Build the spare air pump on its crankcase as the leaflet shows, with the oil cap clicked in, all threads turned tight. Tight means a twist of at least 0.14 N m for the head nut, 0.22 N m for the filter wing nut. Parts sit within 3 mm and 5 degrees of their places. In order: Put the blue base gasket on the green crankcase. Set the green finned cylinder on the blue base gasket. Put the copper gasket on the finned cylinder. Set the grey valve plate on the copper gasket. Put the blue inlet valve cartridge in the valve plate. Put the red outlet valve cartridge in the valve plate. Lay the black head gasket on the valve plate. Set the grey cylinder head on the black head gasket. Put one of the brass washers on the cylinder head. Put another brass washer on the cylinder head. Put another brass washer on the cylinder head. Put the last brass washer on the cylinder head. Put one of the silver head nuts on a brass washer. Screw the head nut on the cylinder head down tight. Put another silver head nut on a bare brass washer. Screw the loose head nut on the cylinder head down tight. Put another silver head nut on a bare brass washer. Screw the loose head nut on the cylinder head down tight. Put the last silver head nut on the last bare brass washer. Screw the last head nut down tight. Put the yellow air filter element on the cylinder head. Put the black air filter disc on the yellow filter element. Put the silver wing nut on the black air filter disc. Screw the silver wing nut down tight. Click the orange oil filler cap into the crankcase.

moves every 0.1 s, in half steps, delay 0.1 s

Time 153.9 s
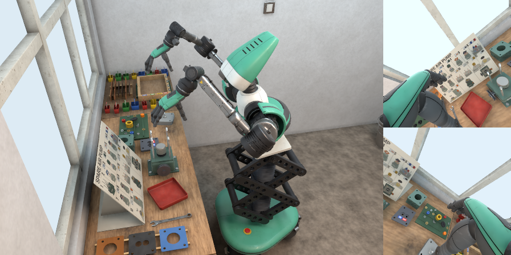C534 R455667626501600501401501487096t515488623i521606624m504606625r487607622l472604602e514662693 L473670515500600500599500512096t515512623i521394624m504394625r487393622l472396602e553672477

hold
R500500497497500500500
R501500484492500499500
R504498463479498495500e498500497
R508496438466498490500e497498495
R515490416450500484500e495498493
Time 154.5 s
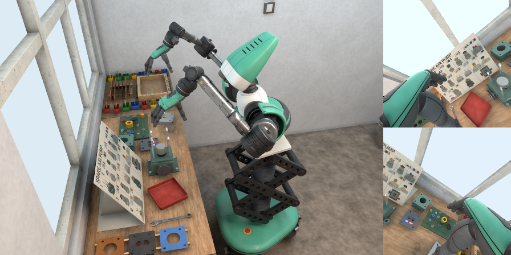C534 R455667618505599486401503486096t515488623i521606624m504606625r487607622l472604602e513662692 L473670515500600500599500512096t515512623i521394624m504394625r487393622l472396602e553672477

R521478397437502476500e493502493
R528464386426504467500e490502490
R532444378415508455500e489502488
R536422380406512441500e490502490
R532396392400514426500e488504489
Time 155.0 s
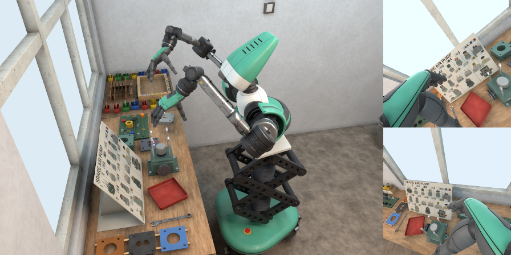C534 R464653585530560426405527483096t515488623i521606624m504606625r487607622l472604602e511662689 L473670515500600500599500512096t515512623i521394624m504394625r487393622l472396602e553672477

R520376410398516413500e486504488
R500366437399516400500e485506486
R477364463400514392500e487504485
R450374488406514385500e487506485
R429392510410510385500e487504485
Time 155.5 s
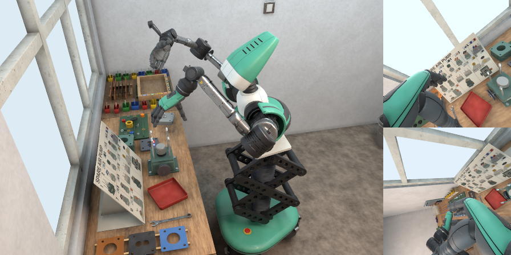C534 R461615570520450415448568448096t515488623i521606624m504606625r487607622l472604602e507663684 L473670515500600500599500512096t515512623i521394624m504394625r487393622l472396602e553672477

R415418525415508389500
R407444535424506394500
R410472538433504403500
R414492538439504416500
R428506533448504429500
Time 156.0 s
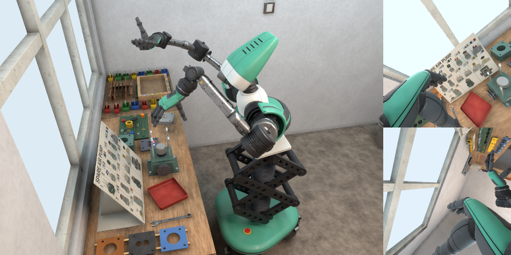C534 R437601579455420460497545411096t515488623i521606624m504606625r487607622l472604602e505663681 L473670515500600500599500512096t515512623i521394624m504394625r487393622l472396602e553672477

R445514526460502445500
R464514518473502461500
R480508509484500477500
R493500505
R498500501
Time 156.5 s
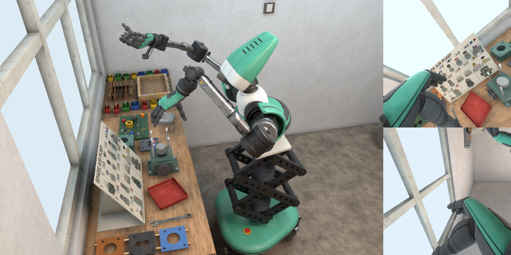C534 R425604585426435482509517402096t515488623i521606624m504606625r487607622l472604602e503664679 L473670515500600500599500512096t515512623i521394624m504394625r487393622l472396602e553672477

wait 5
R503498500
hold
hold
hold
R498500501499502498500
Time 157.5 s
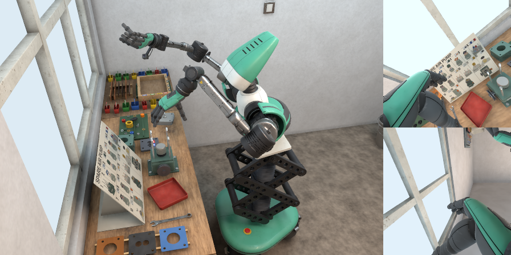C534 R425604585426435482508517402096t515488623i521606624m504606625r487607622l472604602e503664680 L473670515500600500599500512096t515512623i521394624m504394625r487393622l472396602e553672477

R493502505494502492500
R487504509485500481500
R479512515476502468500
R469522522465504454500
R464536525456504440500
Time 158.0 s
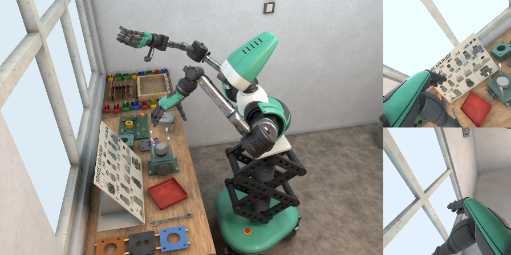C534 R420607588413451494508498400096t515488623i521606624m504606625r487607622l472604602e503664679 L473670515500600500599500512096t515512623i521394624m504394625r487393622l472396602e553672477

R462556526450506428500
R467578526445510417500
R476600524439514406500e497498492
R486624525435520396500e501496494
R499648530431528387500e500498497
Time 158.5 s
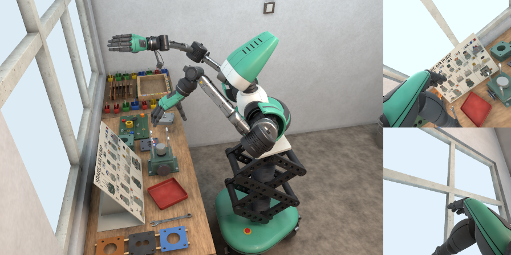C534 R412634596406531511474451417096t515488623i521606624m504606625r487607622l472604602e502664678 L473670515500600500599500512096t515512623i521394624m504394625r487393622l472396602e553672477

R518662536431540383500e500500500
R541660537435550382500e501498502
R567646534444558385500e500500500 L501498502
R589626530455564390500e500500500
R600602528467564396500e499500498
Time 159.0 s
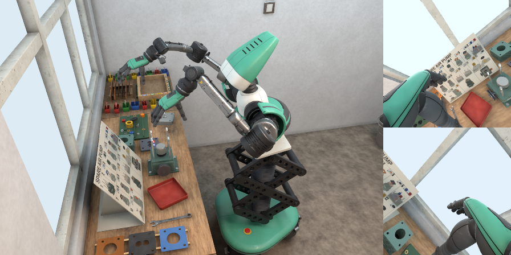C534 R425674604476597499409477467096t515488623i521606624m504606625r487607622l472604602e502664678 L473670515500600500599500512096t515512623i521394624m504394625r487393622l472396602e553672477

R603576526481562406500e500498497
R599552524491556416500e499498496
R591532522500548430500e499496496
R578518521505538441500
R561510518507528454500
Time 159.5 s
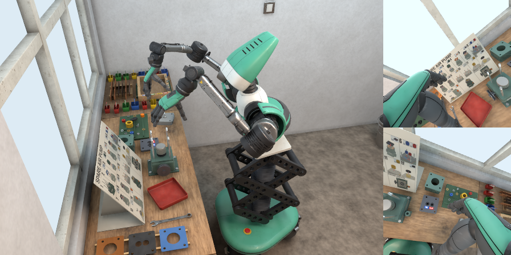C534 R456690610548585478417552519096t515488623i521606624m504606625r487607622l472604602e503664679 L473670515500600500599500512096t515512623i521394624m504394625r487393622l472396602e553672477

R542506515506520467500
R523500508505512479500
R509498503
hold
hold
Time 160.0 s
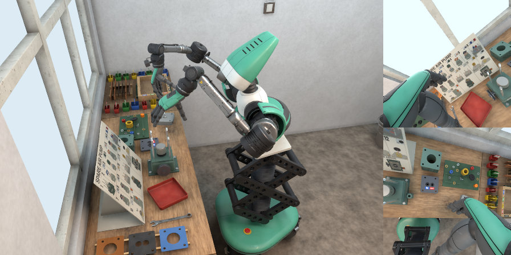C534 R462690612560576475429564529096t515488623i521606624m504606625r487607622l472604602e502665679 L473670515500600500599500512096t515512623i521394624m504394625r487393622l472396602e553672477

hold
hold
hold
R498500501
hold
R500500500
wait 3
L492496496497502507500
L475486488491504516500
L456474479483508529500
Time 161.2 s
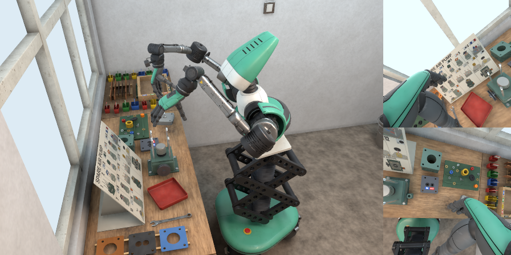C534 R462690612559577475429564529096t515488623i521606624m504606625r487607622l472604602e502665679 L471669515497600498599504511096t515512623i521394624m504394625r487393622l472396602e553672477

L442458472474512543500
L432440465463514555500
L430420459450516561500
L435400460436518566500
L448384468424518570500
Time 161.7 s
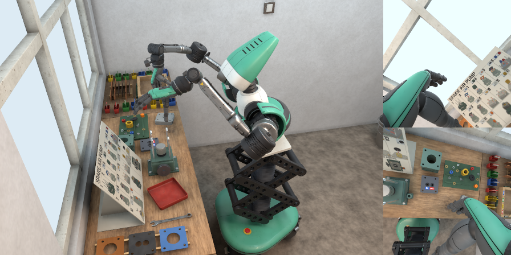C534 R462690612559577475429564529096t515488623i521606624m504606625r487607622l472604602e502665679 L455656506458587475591542494096t515512623i521394624m504394625r487393622l472396602e553674476

L466374480414516569500e514510493
L485372493408514567500
L504380509404510562500
L515396526408506554500
L523418537415502547500
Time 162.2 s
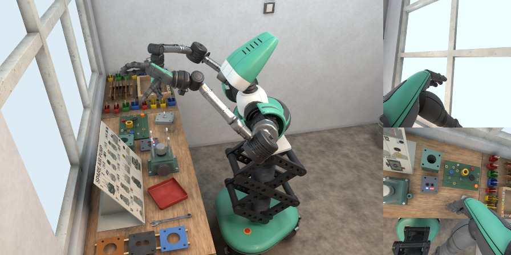C534 R462690612559577475429564529096t515488623i521606624m504606625r487607622l472604602e502665679 L446618502418504443549557434096t515512623i521394624m504394625r487393622l472396602e556677474

L527438542425500540500
L523458537440500532500
L518474526457500522500
L511486516476500512500
hold
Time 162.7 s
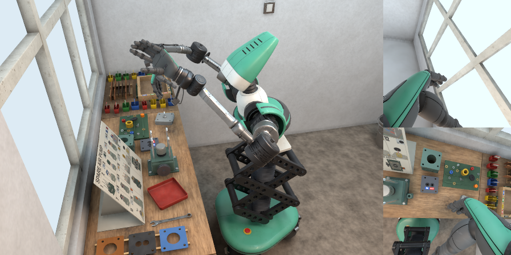C534 R462690612559577475429564529096t515488623i521606624m504606625r487607622l472604602e502665679 L452604511425451456536526410096t515512623i521394624m504394625r487393622l472396602e557679473

L501498502498500501500
hold
hold
hold
L501498504497500502500
L504498512488500504500
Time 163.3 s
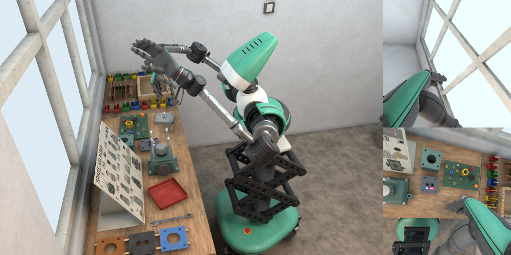C534 R462690612559577475429564529096t515488623i521606624m504606625r487607622l472604602e502665679 L452603512426449457536524410096t515512623i521394624m504394625r487393622l472396602e557679473

L504496524475502510500
L507498534461502515500
L508504546451502517500
L509514559438504519500
L509530569427504521500
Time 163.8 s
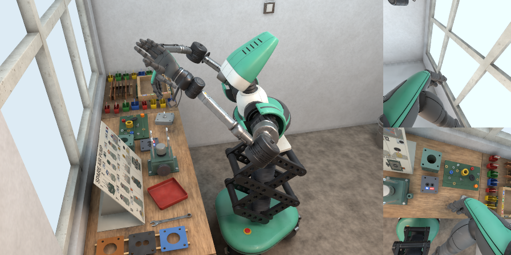C534 R462690612559577475429564529096t515488623i521606624m504606625r487607622l472604602e502665679 L454603521432430478533498406096t515512623i521394624m504394625r487393622l472396602e557680473

L508550575417506521500e504498499
L507578576409508520500
L504606568404508516500
L502628555400510514500
L501646536396512509500
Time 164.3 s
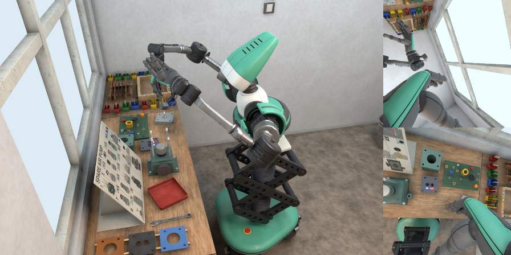C534 R462690612559577475429564529096t515488623i521606624m504606625r487607622l472604602e502665679 L457623543448427544534435432096t515512623i521394624m504394625r487393622l472396602e558681472

L500660514396512502500
L503664491400512496500
L506660467405512490500
L511650449412512486500
L516632435423510483500
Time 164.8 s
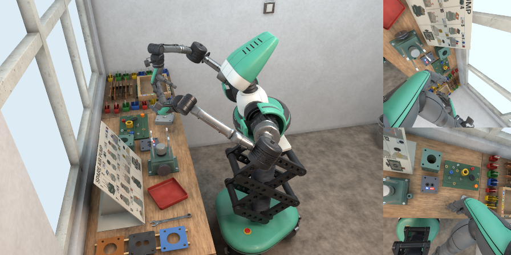C534 R462690612559577475429564529096t515488623i521606624m504606625r487607622l472604602e502665679 L458668543457493590530405507096t515512623i521394624m504394625r487393622l472396602e559682472

L518610431431508482500
L519588433443506481500
L519566443454504483500
L516544457466504487500
L511524473480502492500
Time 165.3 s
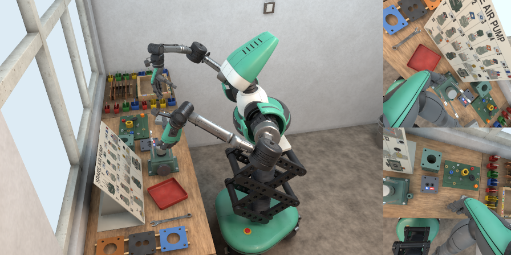C534 R462690612559577475429564529096t515488623i521606624m504606625r487607622l472604602e502665679 L463696525466547582519418554096t515512623i521394624m504394625r487393622l472396602e559683471

L505510489492500496500
hold
hold
hold
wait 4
L501496502
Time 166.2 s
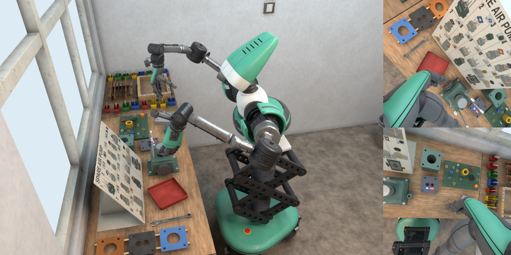C534 R462690612559577475429564529096t515488623i521606624m504606625r487607622l472604602e502665679 L464698523468552579517421559096t515512623i521394624m504394625r487393622l472396602e559683471

hold
L500498500
hold
Lt501500500i500499500
Lt518487503i502490496m500494499r500499500
Lt546459497i506480489m500482496r498489496l498497498
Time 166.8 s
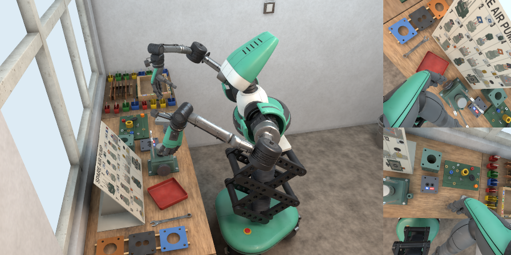C534 R462690612559577475429564529096t515488623i521606624m504606625r487607622l472604602e502665679 L464698523468552579517421559096t516512623i521394624m504394625r487393622l472396602e559683471

Lt555427479i510467477m501465487r495477489l491491493
Lt536419465i511470476m502460477r492470482l486484486
Lt511440468m502472480r492475482l486484484
Lt496469482m501486487r495484485l487488484
Lt495486491i501494492m500494493r497490489l491494491
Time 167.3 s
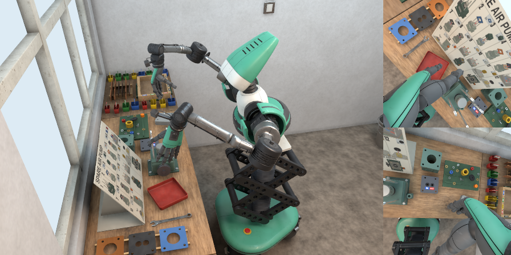C534 R462690612559577475429564529096t515488623i521606624m504606625r487607622l472604602e502665679 L464698523468552579517421559051t572419591i534358599m506347602r478358600l456380588e559683471

Lt496494496m500496496l495497495
Rt501500500i500501500 Ll498498496
Rt518513503i502510496m500505499r500501500
Rt546541497i507525486m500521495r498511496l498503498
Rt555573479i510533477m501535487r495524488l491509493
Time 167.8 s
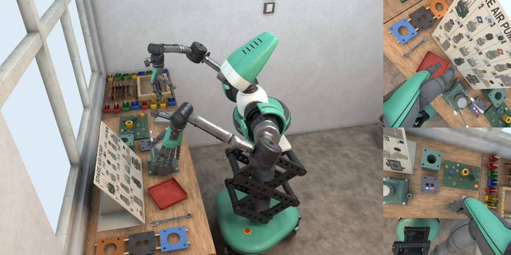C534 R462690612559577475429564529096t535501626i523616620m504614624r487610621l472605602e502665679 L464698523468552579517421559048t568413587i534356596m506343598r477352594l452378585e559683471

Rt536581465i510528476m502540477r492531482l486516486
Rt511560468i507516484m502528479r492530476l485516484
Rt496531481i504509489l488510488
Rt495514490i502506492m500506493r497508490l492505492
Rt496506496l495504494
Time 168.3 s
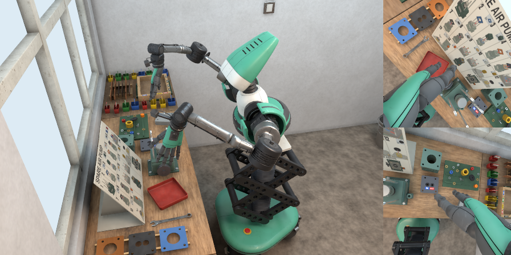C534 R462690612559577475429564529050t571584588i534643597m506655600r478647594l454620587e502665679 L464698523468552579517421559048t568413587i534356596m506343598r477352594l452379585e559683471

Rt498503498 B500501500
B499505500
B497512500
B494521501
B492529501
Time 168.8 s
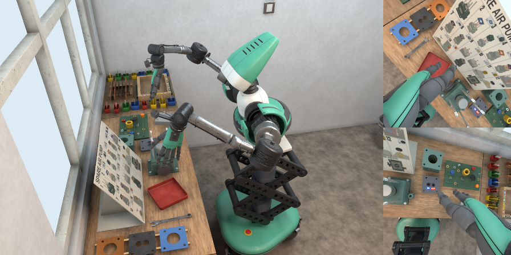C534 R463691608560576475429565528048t569587586i534644596m506657598r477647594l451624582e504665674 L465698519468553579517421559048t568413587i534356596m506343598r477352594l452379585e561683467

B490535502
B489541502
L502500499 B488546502
B487549501
B486551502
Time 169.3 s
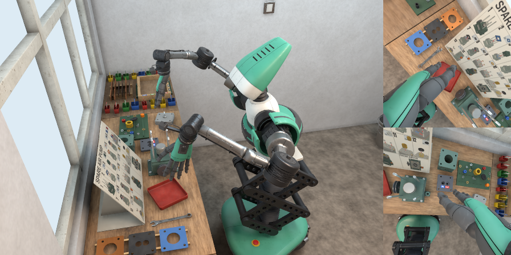C534 R472690588560576476429564528048t569587586i534644596m506657598r477647594l451624582e510665657 L474698499467552579516421559048t568413587i534356596m506343598r477352594l452379585e569683450

B485553502
B486553502
B486552502
B487550502
B487546501
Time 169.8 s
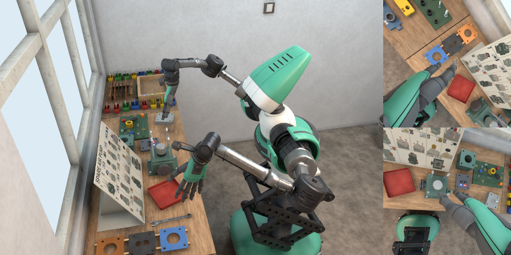C534 R483690560560577476429564528048t569587586i534644596m506657598r477647594l451624582e521665630 L486698471467552579516421559048t568413587i534356596m506343598r477352594l452379585e581683423

B489541501
B490535502
B492529502
B494522501
B497514500
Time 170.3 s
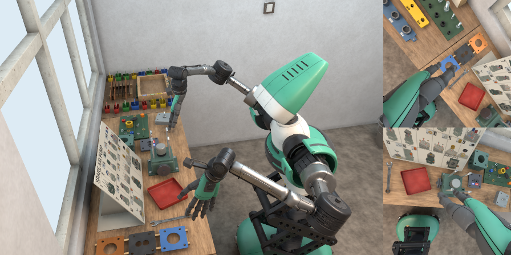C534 R492690539560577477428564527048t569587586i534644596m506657598r477647594l451624582e530665607 L495698450466552578516421559048t568413587i534356596m506343598r477352594l452379585e591683401

B499506500
hold
hold
hold
hold
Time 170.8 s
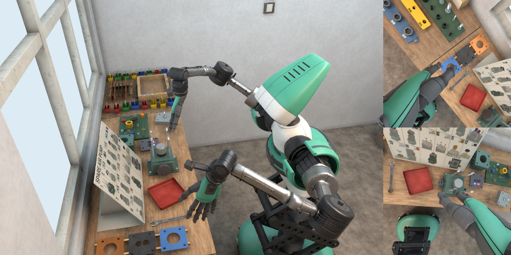C534 R492690539560576477429564527048t569587586i534644596m506657598r477647594l451624582e531665606 L495698450466552578516421559048t568413587i534356596m506343598r477352594l452379585e592683400

hold
hold
hold
R495512479496508501500i500500499m500496505r500499501l500499502 L496508498i500500499m500502503r500502502l500499499
R490528451491518501500i499495505m500490511r501493507l501494507 L491520494i500505505m500508509r501507508l501503504
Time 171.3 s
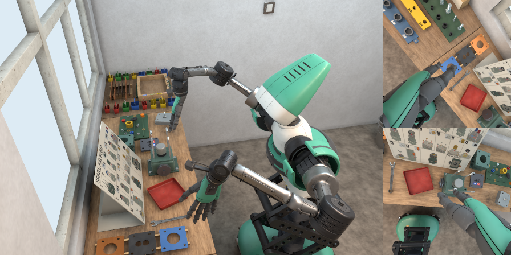C534 R492690538560577476429564528048t569587586i534644596m506657598r477647595l451624582e531665606 L496698449466552578516421559048t568413587i534356596m506343598r477352594l452379585e592683400

R485542425490526502500i499491509m500485515r501490511l502491510 L483530490i499508508m500512513r502511512l501507507
R481548413487532502500m500485514 L478536486i499506506m500511511r502513513l501507507
R479552407485534503500i499494504m500479515r501494505l501495504e483512468 L475542486i499506504m500513511r502515512l502508506
R479552407485534503500i499495503m500474514r501495503l501496503e485508464 L474546487i499505503m500518512r502518512l504513509
R482552408485534503500i499495503m500488507r501494503l501495503 L474548487i499505503m500522512r503523512l504516510
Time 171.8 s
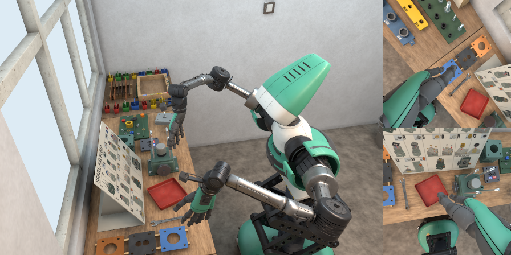C534 R486704513547573451437567539025t569587586i532628612m506627622r479630612l454609597e525669597 L489709446467552579516421559030t568413587i532371611m506363617r480373613l454390596e590685400

R481554406485536503500i499494503m500489504r501494503l502494503 L474550484i499506503m500511506r501511506l502510506
R481556406485536503500i499493502m500495502r501493503l502493502 L474550484i499507502m500512505r501510504l502509504
R481554406483534504500i499492502r501492502l502492502 L473548485i499508502l502506502
R479552407483534504500i498488503r501487504l502491502e488516448 L473548485i499512503
R481554406485536503500t499501500i500500499m500496501r500501498l500500499e491514438 L474548484t500499500i500500499m500504502r500502501l501502501
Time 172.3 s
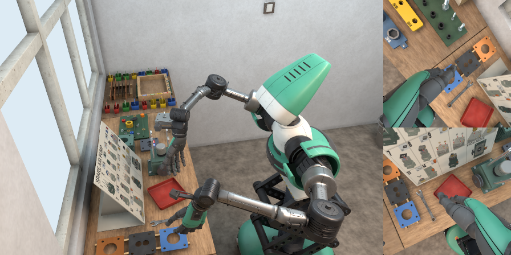C534 R480718487527566430449572548013t569587586i530614618m506617627r481616619l458596603e521674584 L482722442467552579516421559014t568413587i530385618m506383626r482390621l459406604e586687400

R481554406485536503500t498502499i499493502m500492502r501493502l502495502e494516431 L475546486i500505502m500501500r500501500e483502504
R480554404485536503500t501500500i500497501m500501500r501496501l501498501e495520430 L475544486498498501500r500500499
R481550406483534504500t501499500e500524422 L476538487r500499500
R483554409486532505500e505528423 L482538488r500499500
R485538425488528504500 L485522493
